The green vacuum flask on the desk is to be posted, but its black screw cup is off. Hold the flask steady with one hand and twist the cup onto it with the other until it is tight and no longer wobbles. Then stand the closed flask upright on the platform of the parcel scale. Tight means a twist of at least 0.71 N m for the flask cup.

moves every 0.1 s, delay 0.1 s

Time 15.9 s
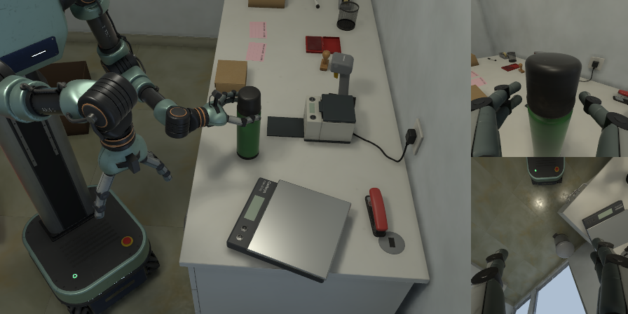C549 R450681385500600500576500565126t500425646i512574647m488574647e381644419 L508750513584520550551501414092t500555645i512447647m488447647e407730543

L499544500
L500535500500500500500
L499526500
L499513500
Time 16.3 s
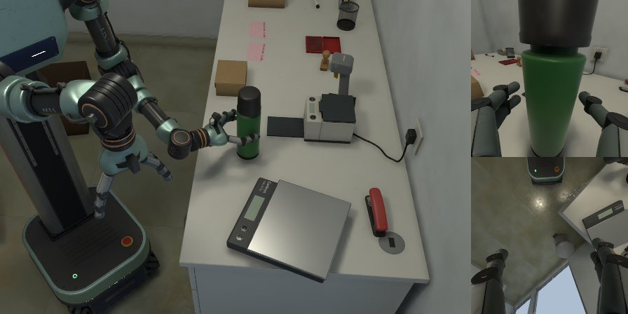C549 R450681385500600500576500565126t500425646i512574647m488574647e381644419 L509768513585517550551500414092t500555645i512446647m488446647e408730538

hold
hold
hold
hold
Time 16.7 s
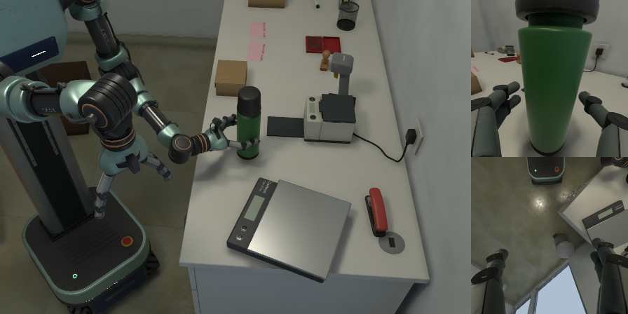C549 R450681385500600500576500565126t500425646i512574647m488574647e381644419 L508770513585517550551500414092t500555645i512446647m488446647e408730538

R499500500500498499500t500508500i500492500m500492500 Lt500493500i500505500m500505500
R500502499500497498500t500512500i500488500m500488500
R500503497500496497500t500511500i500489500m500489500 Lm500505500
R500504496501494496500t500502500i500499500m500499500 Lt500498500i500505500m500505500
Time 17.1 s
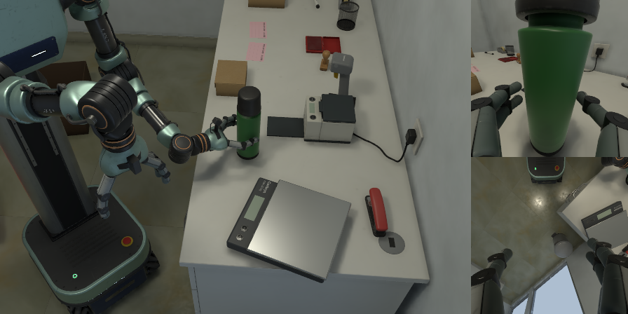C549 R451682385501600500574499567113t500434646i512564647m488564647e381644419 L509770513585517550551500414083t500550645i512450647m488450647e408730538

R500505495501493496500t500509502i500494501m500494501 Li500505500m500505500
R501506495500492496500t500500499i500498500m500498500 Li500505500m500505500
R502507494500491495500t500501499i500497499m500497499 Lt500498500i500505500m500505500
R502507493501491494500t500499500i500499500m500499500 Lt500497500i500505500m500505500
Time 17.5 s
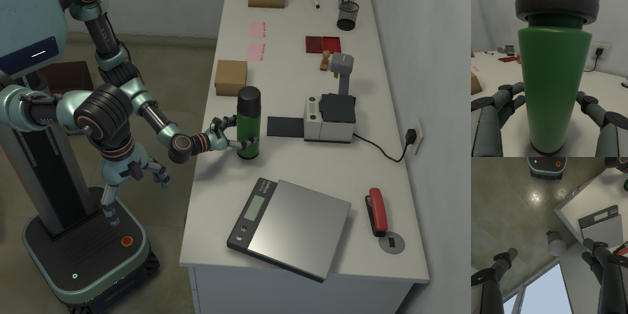C549 R452685383507600501566494575103t500439646i512560648m488560648e380648418 L508770513585517550551500414077t500549645i512455647m488455647e408730538

R501507493501490494500t500513501i500491501m500491501 Lt500496500i500505500m500505500
R501509493501489494500t500503500i500498500m500498500 Lt500496500i500505500m500501500
R501509493501488493500t500509500i500493500m500493500 Lt500500501i500501500
R501509493501488493500t500493499i500505499m500505499 L499497499t500490499i500508499m500508499
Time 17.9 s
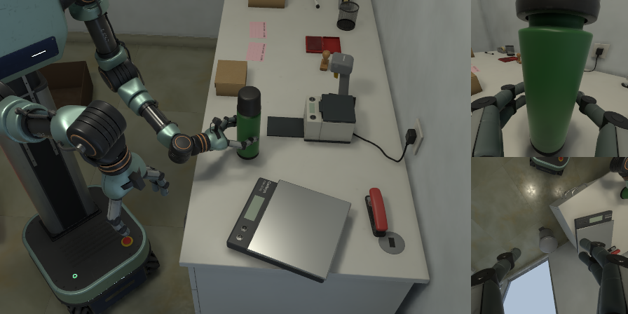C549 R454688379515599505553488584093t500445647i512555648m488555648e379653415 L508770513585517550551500414071t500546645i512458647m488458647e408730538

R501509493501488493500t500494499 L498490499t500479497i500515498m500517498
R501509494500488493500 L498481497t500472495i500521497m500522497
R499508495499488492500 L498473486501504498500
R498508496499488492500 L497468472501508496500t500472494i500523496m500524496
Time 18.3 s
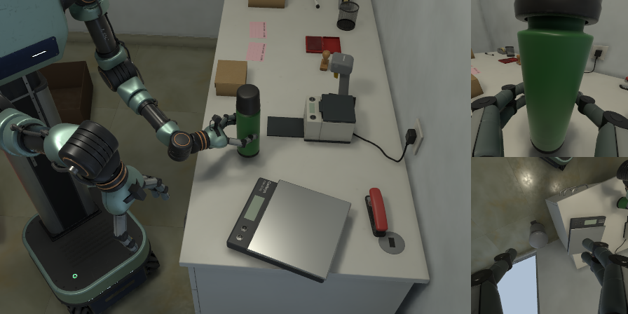C549 R456693376526596509532482593103t500439646i512559647m488559647e377660413 L508764510586517548549500413068t500544645i512460647m488459646e407731539

R499509496499488493500 L495469458501510494500
R499509496498488494500 L495471450502512493500m500523496
R499509497497489494500 L495475447503514492500
R500508498496489493500 L496477447503515492500
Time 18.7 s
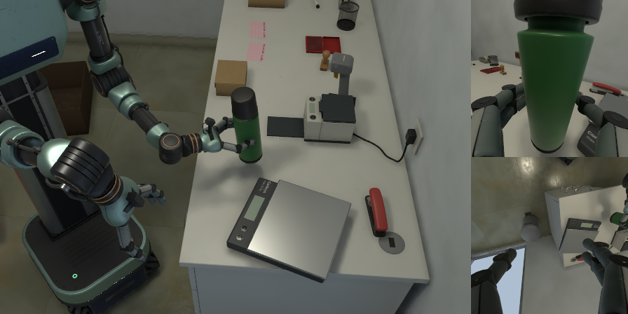C549 R456697375532594512515482597103t500439646i512559647m488559647e375664412 L507753492593509535535499406067t500544645i512460646m488459646e402731532

R500508500496488494500 L497482446504516492500
R500508501495488494500 L498486445504518492500
R500509501494489494500 L499490443505520493500
R500509501494489494500 L501494443506520493500
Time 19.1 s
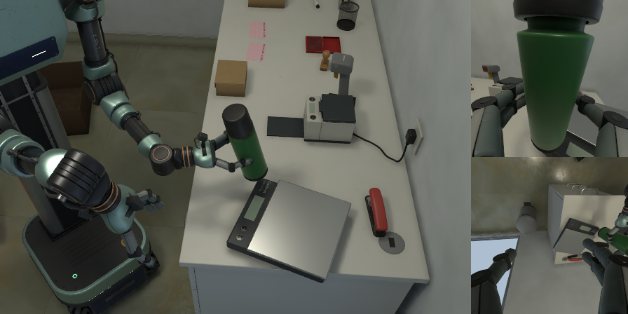C549 R458701374538592512497489599103t500439646i512559647m488559647e374671412 L507746468599497511511502401067t500544645i512460646m488459646e399731522

R500508501494489494500 L501497443507521493500
R500508501495489494500 L501499443507521493500
R500508502495489494500 L500501442508521494500
R500508502494490494500 L498502443508521494500
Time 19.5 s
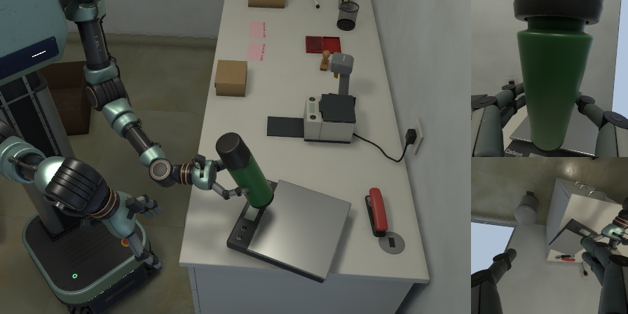C549 R459705374545589511478499597103t500439646i512559647m488559647e372679414 L507745439596486477479515403067t500544645i512460646m488459646e404729512

R499507502494491495500 L494502444509520494500
R499506502495492495500 L490502445509519494500
R499505502496492495500 L486503445509519494500
R499506502496493496500 L483504447510518494500
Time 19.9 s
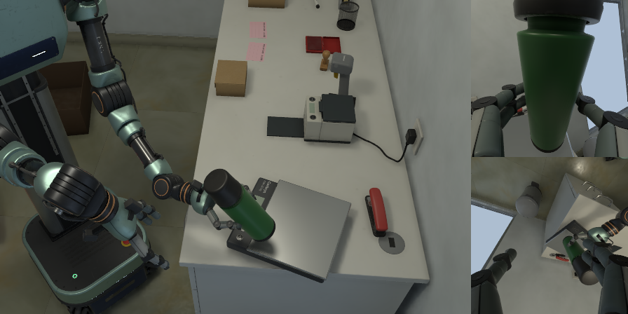C549 R459709375550586511466508594103t500439646i512559647m488559647e371685416 L503747413584483449455530416067t500544645i512460646m488460646e411725503

R499505502496493496500 L479505448510517495500
R499504503496494496500 L476507450510516496500
R499503502496495497500 L476508457510515496500
R499503502496495497500 L478507465508513496500
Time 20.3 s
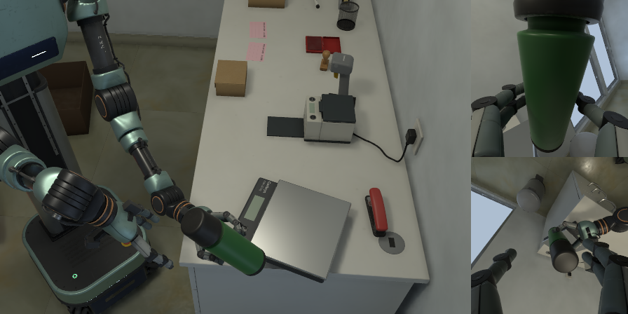C549 R460711375554584510458516589103t500439646i512559647m488559647e370688417 L493751391569487428440546434067t500544645i512460646m488460646e416719492

R499503502497496497500 L482505475506510498500
R499502502498496497500 L486502483505507499500
R499501502498497498500 L492500492503504499500
R498501502498498499500
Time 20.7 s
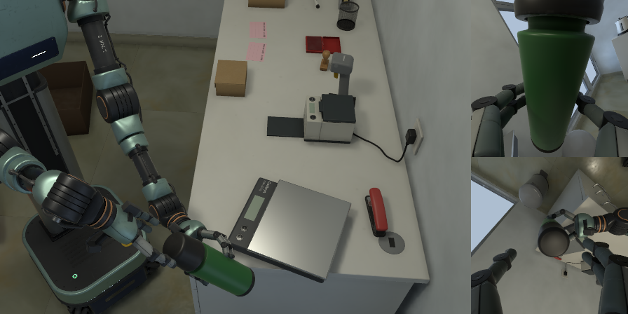C549 R460713375556582510453521586103t500439646i512559647m488559647e369690418 L487754383560491421435552445067t500544645i512460646m488460646e419715487

hold
hold
hold
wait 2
R498498502 L499497502
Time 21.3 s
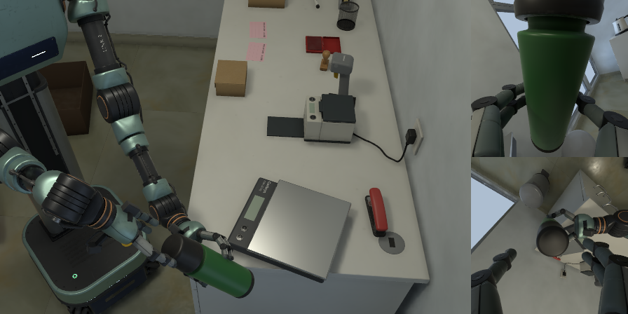C549 R460713375556582510453522585103t500439646i512559647m488559647e368691418 L487754382560491420435552445067t500544645i512460646m488460646e419715487

R498497502 L499496503
hold
hold
hold
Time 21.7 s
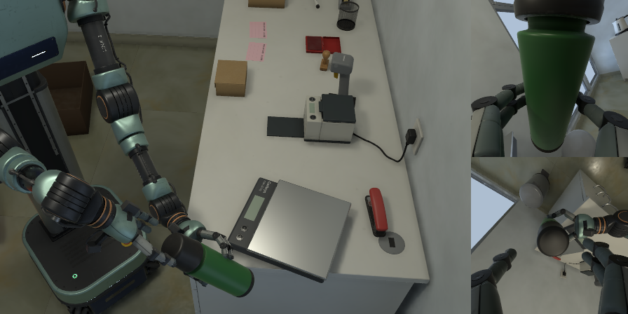C549 R460713376556582510453522585103t500439646i512559647m488559647e369691418 L487754383560491420435552445067t500544645i512460646m488460646e419715488

R502506503499500499500t500507500i500496500m500496500
R507514505499500498500
R509519506499501498500i500496500m500496500
R510519506498501498500t500502500i500495500m500495500
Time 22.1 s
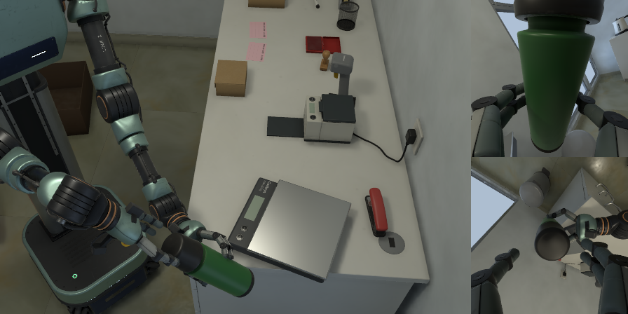C549 R462717377558581509453523585095t500445646i512556647m488556647e369692420 L487754383560491420435552445067t500544645i512460646m488460646e419715488

R511519506
R510517505499501499500t500501500i500495500m500495500
R508514503t500502500i500495500m500495500
R506510502t500502500i500495500m500495500
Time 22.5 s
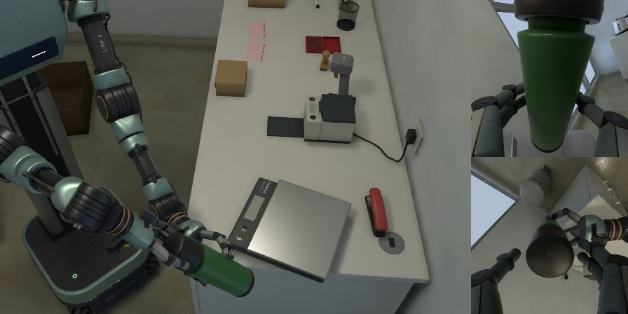C549 R467725378559580507455525585089t500446646i512552647m488552647e369692422 L488754383560491420435552445067t500544645i512460646m488460646e419715488

R503503501t500503500i500495500m500495500
Rt500504500i500495500m500495500
Rt500504500i500495500m500495500
R497499502t500504500i500495500m500495500
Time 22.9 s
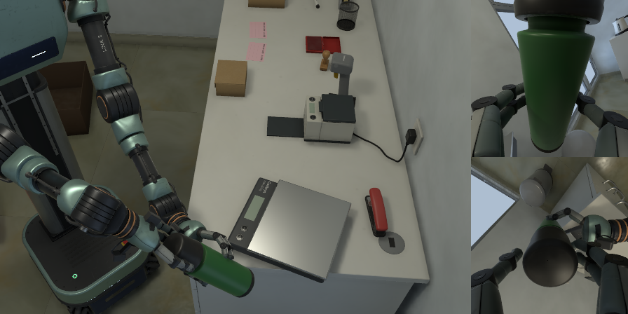C549 R469727378559580507455526585079t500449646i512546647m488546647e370691422 L488754383560491420435552445067t500544645i512460646m488460646e419715488

Rt500504500i500495500m500495500
Rt500504500i500495500m500495500
Rt500504500i500495500m500495500
R499498501501501500500t500504500i500495500m500495500
